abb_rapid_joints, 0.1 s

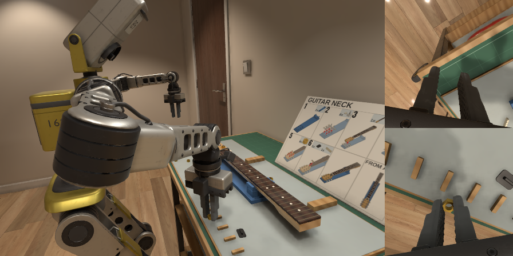R joints 104 97 -125 134 -107 77 10, 259 -359 41, 0 -1 -100, 50 -86 1, 13. L joints 98 66 -94 100 -87 93 -110, 438 346 164, 0 1 -100, 60 -80 0, 25. Torso joints 386. Base. Camera 39 -797 402, 38 89 -26, 91 -41 -8
T_ROB_R: MoveAbsJ [104.2,96.8,-125.3,134.2,-106.8,76.8,9.7], vmax, fine, tool0;
T_ROB_R: g_MoveTo 13.1;
T_ROB_L: MoveAbsJ [98.0,66.4,-93.9,100.0,-86.7,92.8,-109.6], vmax, fine, tool0;
T_ROB_L: g_MoveTo 24.9;
Set_torso [385.9];
Set_base [0.0,0.0,0.0];

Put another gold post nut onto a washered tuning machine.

T_ROB_R: MoveAbsJ [106.9,97.1,-119.3,136.4,-101.0,83.5,9.2], vmax, fine, tool0;
T_ROB_R: g_MoveTo 0.2;
Set_base [0.0,-0.1,0.0];
